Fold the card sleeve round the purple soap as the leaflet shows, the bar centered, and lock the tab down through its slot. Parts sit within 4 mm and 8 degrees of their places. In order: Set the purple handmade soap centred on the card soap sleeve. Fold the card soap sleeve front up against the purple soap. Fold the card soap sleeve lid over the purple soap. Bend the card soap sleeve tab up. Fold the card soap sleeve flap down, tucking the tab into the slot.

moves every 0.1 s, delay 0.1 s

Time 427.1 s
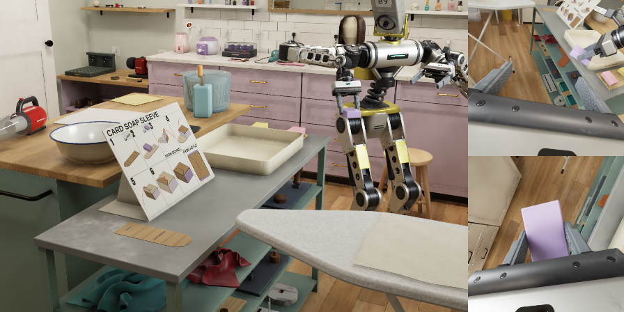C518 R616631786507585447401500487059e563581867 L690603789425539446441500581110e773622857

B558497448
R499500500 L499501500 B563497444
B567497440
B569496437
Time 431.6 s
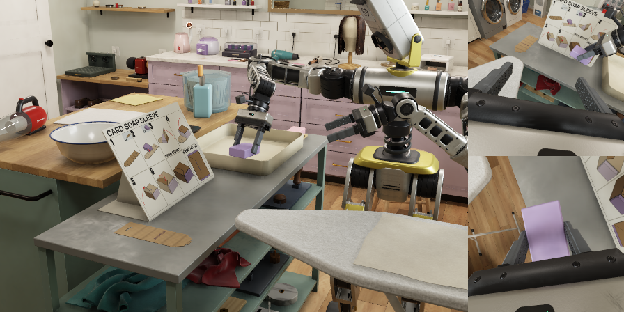C518 R507631663470585456418500557059e523581759 L564603615408539511512500599110e674622612

B545501501
B537501501
B529500501
B520499501
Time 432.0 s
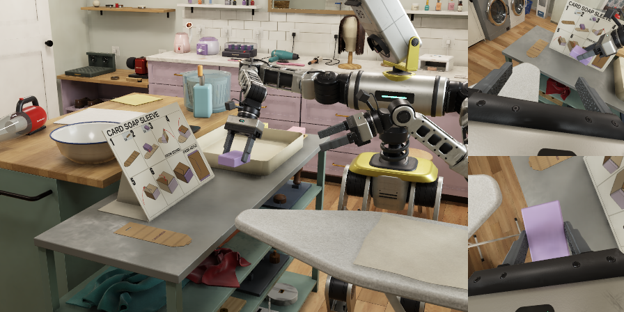C518 R500631642470585456418500557059e514581738 L556603595408539510511500599110e666622591

B511500500
B504500498
B501500493
B501500485
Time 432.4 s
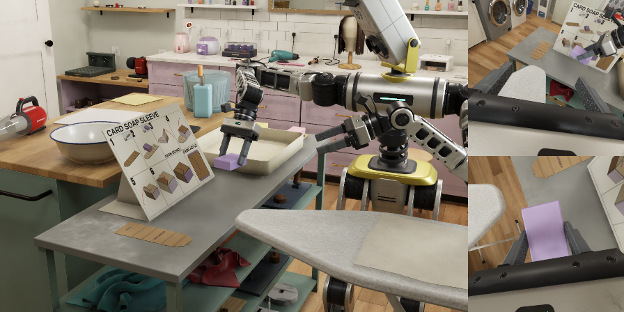C518 R498631639470585456418500557059e514581736 L554603591408539511512500599110e664622589

B502500475
B504500466
R500500501 L499500501 B505500458
R499500501 B505500450
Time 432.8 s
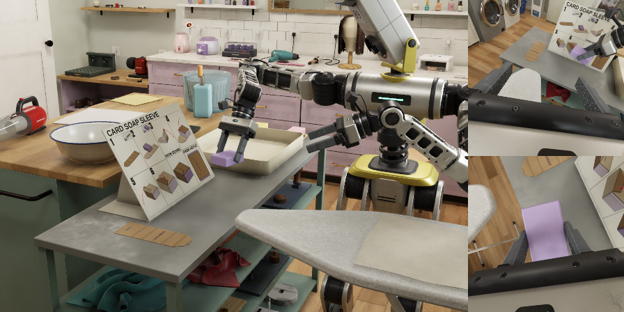C518 R494631649466585459423500564059e518581746 L546603597410539518520500598110e654622585

B505500443
R500499501 B506500437
B507499431
L500500500 B508499426
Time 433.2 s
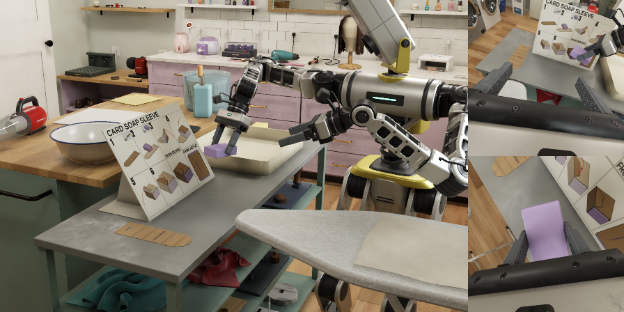C518 R489631669460585464433500574059e527581759 L533603610413539531534500594110e640622582

R500500501 B508499422
B508500420
B508500418
B508499417
